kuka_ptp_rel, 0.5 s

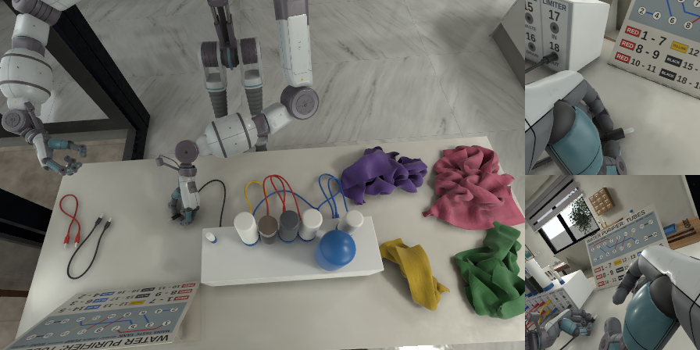R joints -26 64 17 96 -27 46 145, 473 -487 181, 9 90 -43, 99 -2 17, 11, tips 24 36 133, 26 81 135, 9 54 93. L joints 43 10 -75 90 162 70 -46, 636 -218 0, 42 -57 -71, -80 -60 1, 7, tips 25 -38 133, 27 -77 135, 9 -55 93. Torso joints 555. Base. Camera 952 131 970, -43 -2 -90, 6 100 -5

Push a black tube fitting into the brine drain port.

R: PTP_REL {A1 0.00, A2 -0.01, A3 -0.06, A4 -0.03, A5 -0.01, A6 0.00, A7 -0.01}
R: GRIP(11.4)
L: PTP_REL {A1 -0.06, A2 0.06, A3 0.02, A4 0.17, A5 0.03, A6 0.09, A7 -0.05}
L: GRIP(0.6)
L: SET_thumb({thumb_x 0.1, thumb_y -1.4, thumb_z -0.6})
L: SET_index({index_x -0.1, index_y 4.6, index_z -0.7})
